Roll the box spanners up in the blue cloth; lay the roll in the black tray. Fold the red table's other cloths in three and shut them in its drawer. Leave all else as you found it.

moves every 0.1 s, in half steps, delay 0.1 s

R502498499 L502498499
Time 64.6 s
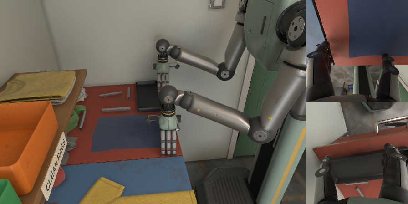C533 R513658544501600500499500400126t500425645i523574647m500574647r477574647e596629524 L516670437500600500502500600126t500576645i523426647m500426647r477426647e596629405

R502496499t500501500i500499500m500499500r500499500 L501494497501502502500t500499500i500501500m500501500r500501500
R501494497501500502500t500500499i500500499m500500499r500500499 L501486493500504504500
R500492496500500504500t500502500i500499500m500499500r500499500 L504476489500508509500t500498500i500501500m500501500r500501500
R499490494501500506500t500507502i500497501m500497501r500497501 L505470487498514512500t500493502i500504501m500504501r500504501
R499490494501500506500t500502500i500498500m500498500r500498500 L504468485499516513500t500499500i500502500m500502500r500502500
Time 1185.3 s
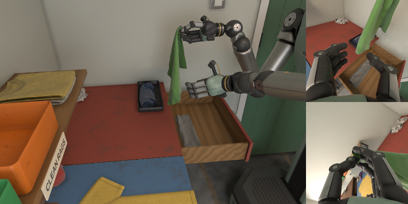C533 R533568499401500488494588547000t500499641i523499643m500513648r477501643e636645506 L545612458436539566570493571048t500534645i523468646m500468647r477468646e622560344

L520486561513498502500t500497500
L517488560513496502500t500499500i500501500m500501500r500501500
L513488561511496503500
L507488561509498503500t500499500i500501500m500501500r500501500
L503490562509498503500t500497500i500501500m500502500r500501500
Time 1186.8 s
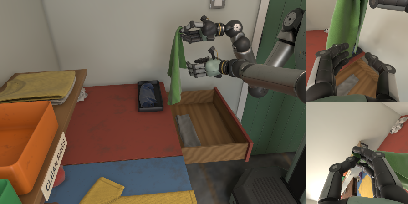C533 R533568499401500488494588547000t500499641i523499643m500513648r477501643e636645506 L549606494431521569566479573040t500529645i523472646m500472647r477472646e604567370

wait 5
L497500503r500501500
L490502509t500499500i500501500m500501500e494494515
L484504516e490492520
L481504519m500502500r500501500e488492523
L481506519t500497500i500501500r500501500e489486531
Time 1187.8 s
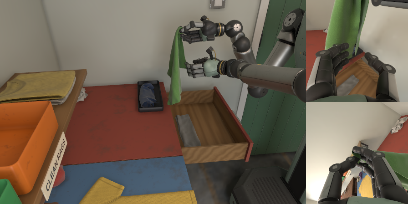C533 R533568499401500488494588547000t500499641i523499643m500513648r477501643e636645506 L546607496431521569566479572039t500529645i523472646m500472647r477472646e603566372

L481506519t500494498i500503499m500503499r500503499e489482531
L481506519t500499500i500500501m500501500r500500501e490490528
L481504519t500496499i500502500m500503500r500502500
L484502516t500501500i500500501m500501500r500500501
L487504511t500501501i500501500r500501500
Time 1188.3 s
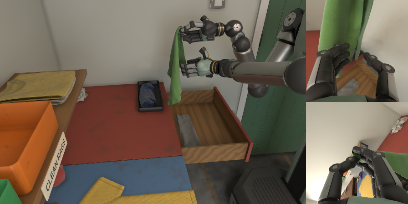C533 R533568499401500488494588547000t500499641i523499643m500513648r477501643e636645506 L540609502431521569566479572032t500525644i523474647m500475646r477474647e600564381

Li500501500r500501500
L501498502
Lm500499500
hold
hold
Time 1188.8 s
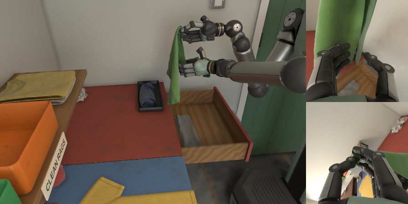C533 R533568499401500488494588547000t500499641i523499643m500513648r477501643e636645506 L538609503431521569566479572033t500527645i523475647m500476646r477475647e599564382

hold
Lt500499500i500501500m500501500r500501500
hold
Lt500498500i500502500r500502500
Lt500498499
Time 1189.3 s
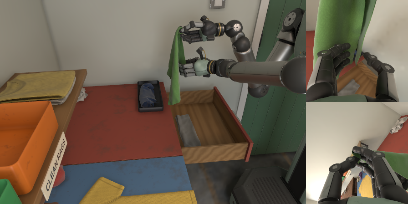C533 R533568499401500488494588547000t500499641i523499643m500513648r477501643e636645506 L538609503431521569566479572033t500526645i523475647m500475646r477475647e599564382

Lt500493498i500504499m500503500r500504499
Lt500497500i500503500r500503500
Lt500499500i500501500m500500501r500501500
Lt500493498i500504499m500503499r500504499
Lt500499500i500501500m500501500r500501500
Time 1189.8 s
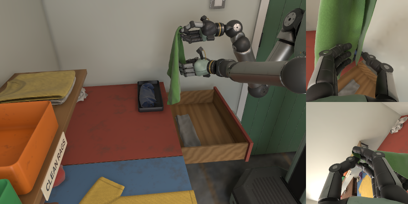C533 R533568499401500488494588547000t500499641i523499643m500513648r477501643e636645506 L538609503431521569566479572027t500522645i523479647m500477647r477479647e599564382

Lt500498501i500503500m500505500r500504500
Lt500499500i500501500m500501500r500501500
Lt500491497i500505499m500505499r500505499
Lt500499500i500502500m500502500r500502500
Li500499500m500500501r500499500
Lt500498500i500501500m500502500r500502500
Lt500501501i500500501m500501500r500500501
Lt500499500i500501500r500501500
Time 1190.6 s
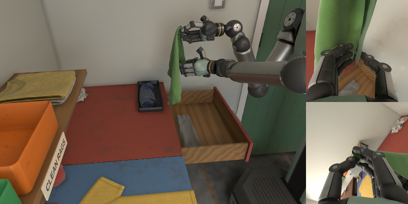C533 R533568499401500488494588547000t500499641i523499643m500513648r477501643e636645506 L538609503431521569566479572016t500516644i523483646m500483646r477484646e599564382

Lt500493498i500504499m500505499r500504499
Lt500499501i500502500m500503500r500503500
L502500499501500502500t500501500i500500501m500500501r500500501
Lt500496499i500503500m500502500r500503500
L503498501t500501501i500502500m500501500r500501500
Lt500497499i500502499m500503499r500503499
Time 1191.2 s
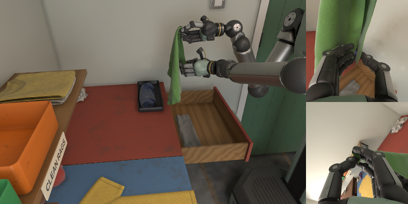C533 R533568499401500488494588547000t500499641i523499643m500513648r477501643e636645506 L538610503430520569566480572009t500513644i523486646m500486646r477487646e599565382

Lt500493497i500504498m500505498r500505498
L502498499t500499501i500502500m500502500r500502500
Lt500499500i500501500m500501500r500501500
Lt500494498i500504499m500503499r500503499
Lt500485493i500508497m500508497r500508497
Lt500487494
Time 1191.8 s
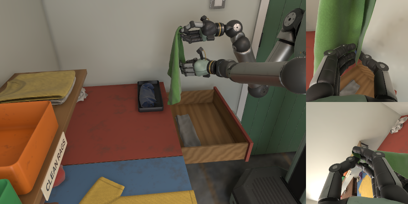C533 R533568499401500488494588547000t500499641i523499643m500513648r477501643e636645506 L538610503430520569566480572003t500510643i523489646m500489646r477490646e599565382

Lt500489494i500506498m500507497r500506498
Lt500489494m500509497r500504499
Lt500490495
Li500502500
Lm500511497
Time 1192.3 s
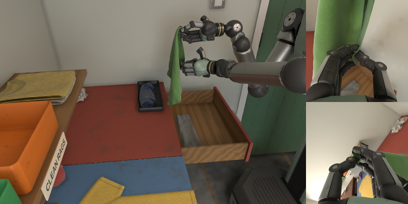C533 R533568499401500488494588547000t500499641i523499643m500513648r477501643e636645506 L538610503430520569566479572000t500504641i523497643m500488646r477498643e599565382

Lt500491495r500501500
Lt500491495
Li500501500m500512496
Lt500491496r500501500
Li500502500
Lt500491496m500513495
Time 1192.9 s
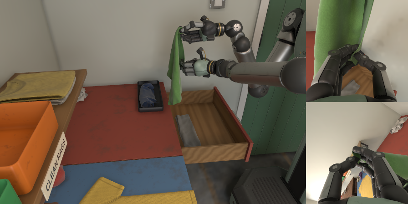C533 R533568499401500488494588547000t500499641i523499643m500513648r477501643e636645506 L538610503430520569566479572000t500502641i523498643m500488647r477500643e599565382

Lt500491495r500501500
Lt500491495i500502499m500514495
Lr500501500
Lr500501500
Li500501500
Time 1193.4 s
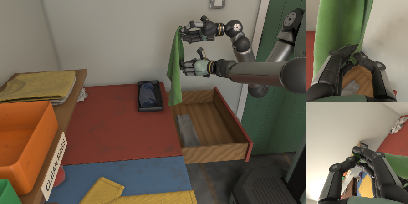C533 R533568499401500488494588547000t500499641i523499643m500513648r477501643e636645506 L538610503430520569566479572000t500501641i523500643m500487648r477501643e599565382

Lt500491495r500501500
Lm500515494
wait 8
R503498503499500498500 L503494491501500497500
R501500510499500496500 L503488482504498494500
R502502512498500492500 L505482475508496491500
R501504515495500491500 L505480471510494486500
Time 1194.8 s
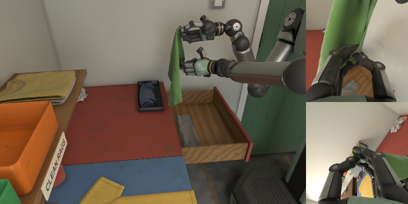C533 R533569501401502488496589546000t500499641i523499643m500513648r477501643e636645506 L538608501430521569564476573000t500501640i523501643m500487648r477502643e600564380

R500504519494500489500 L504476467512492486500
R500504521496500487500 L503476465512492486500
R500504521496500487500 L504474467512494484500
R499506521494500487500 L505472469512494484500
R500506519494500489500 L505470475512492486500
